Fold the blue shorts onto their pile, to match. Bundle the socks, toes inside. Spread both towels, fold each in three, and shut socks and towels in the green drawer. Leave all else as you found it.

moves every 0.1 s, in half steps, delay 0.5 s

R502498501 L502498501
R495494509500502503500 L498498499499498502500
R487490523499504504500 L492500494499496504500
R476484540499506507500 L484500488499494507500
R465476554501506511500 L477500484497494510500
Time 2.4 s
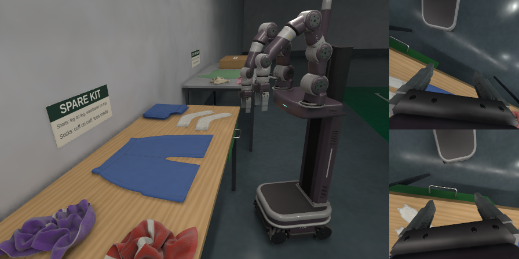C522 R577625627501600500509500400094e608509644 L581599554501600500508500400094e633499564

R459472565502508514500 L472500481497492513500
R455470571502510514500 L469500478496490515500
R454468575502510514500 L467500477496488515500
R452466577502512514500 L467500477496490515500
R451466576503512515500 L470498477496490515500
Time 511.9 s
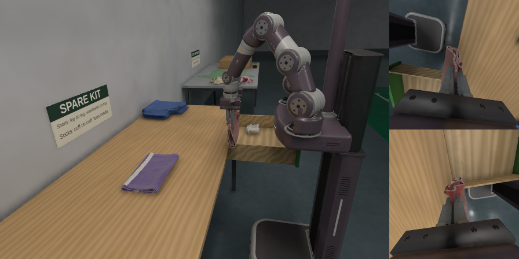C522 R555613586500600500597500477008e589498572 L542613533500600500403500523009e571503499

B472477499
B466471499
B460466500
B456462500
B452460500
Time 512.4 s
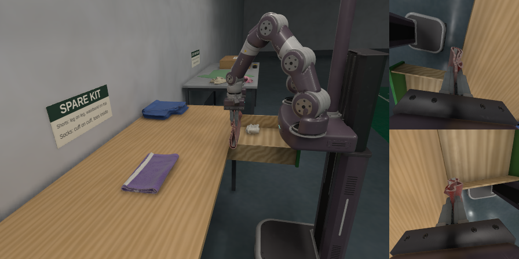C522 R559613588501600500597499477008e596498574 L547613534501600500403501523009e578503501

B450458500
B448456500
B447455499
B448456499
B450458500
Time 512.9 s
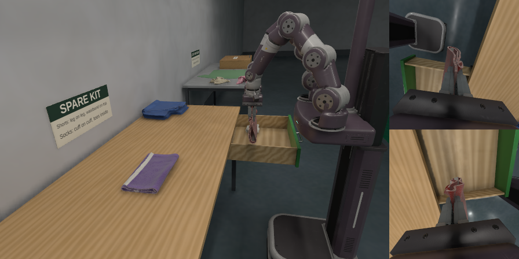C522 R586613601500600500597500477008e622498587 L574613548500600500403500523009e604503514

B453460500
B457464500
B462468500
B468473500
B475479499
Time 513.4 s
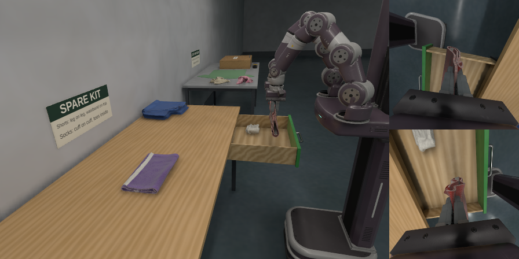C522 R620613618500600499597500477008e655498603 L607613564500600500403500523009e637503530

B483485499
B490491500
hold
hold
hold
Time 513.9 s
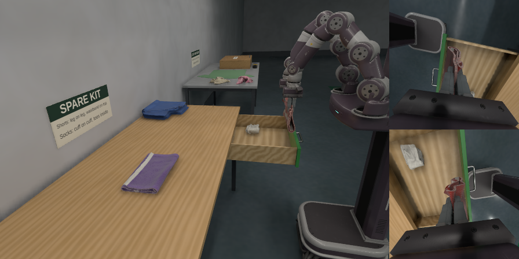C522 R643613629500600499597500476008e678498614 L630613575500600500403500523009e660503541

hold
hold
hold
hold
hold
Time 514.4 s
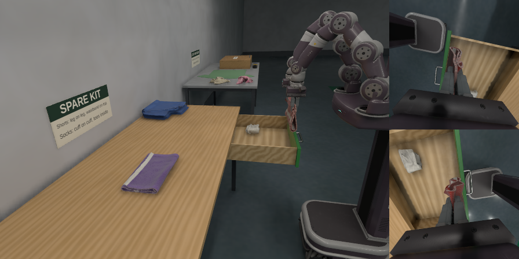C522 R645613630500600500597500477008e681498615 L632613576500600500403500523009e662503542

L501498498500500500500
hold
hold
hold
hold
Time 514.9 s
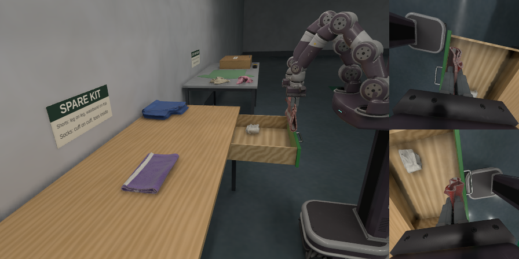C522 R646613630500600500597500476008e681498615 L633613576500600500403500524009e663503542

hold
hold
hold
hold
hold
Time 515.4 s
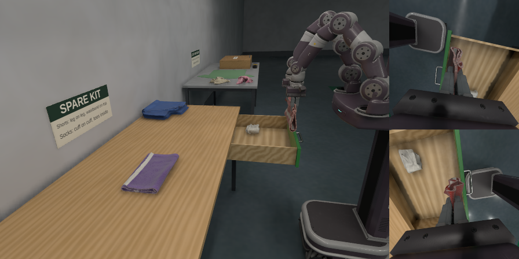C522 R646613630500600500597500476008e681498615 L633613576501600500403501524009e663503542

hold
hold
hold
hold
hold
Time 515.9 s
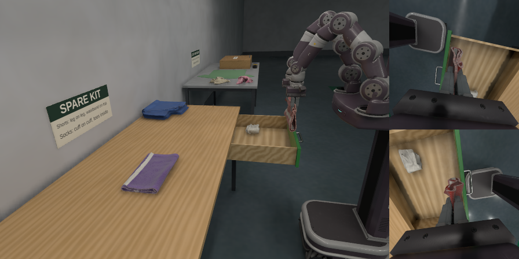C522 R646613630500600500597500476008e681498615 L633613576501600500403501524009e663503542

hold
hold
hold
hold
hold
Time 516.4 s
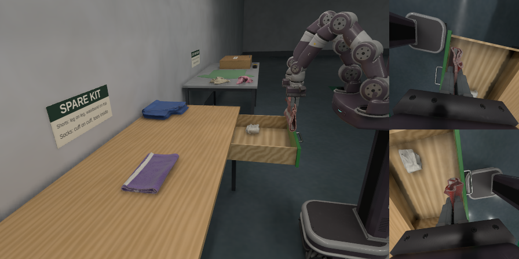C522 R645613630500600500597500476008e681498615 L633613576501600500403501524009e663503542

hold
hold
hold
hold
R501506498 L500508497
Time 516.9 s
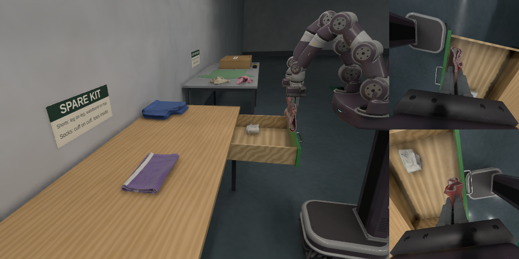C522 R645613630500600500597500476008e681498615 L633613576501600500403501524009e663503542

R501516498 L500518497
R501526498 L501526498
R503534500 L501532498
R504538498 L501538498
R504540498 L501542498
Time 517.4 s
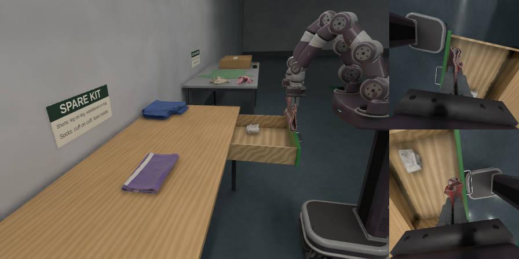C522 R646614630500600500597500476008e680498615 L633614576501600500403501524009e662503543

R504542498 L501544498
R501542498 L501542498
R501542498502502501500 L501542498
R501542498 L501542498
R504542498 L501542498502502501500
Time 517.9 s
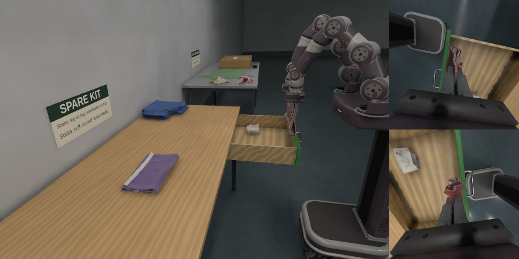C522 R646623630500600500597500476008e673504618 L633623576501600500403501524009e658508547

R504542498 L501542498
R501542498 L501542498
R501542498 L501542498
R504542498 L502542497
R504542498 L502542497
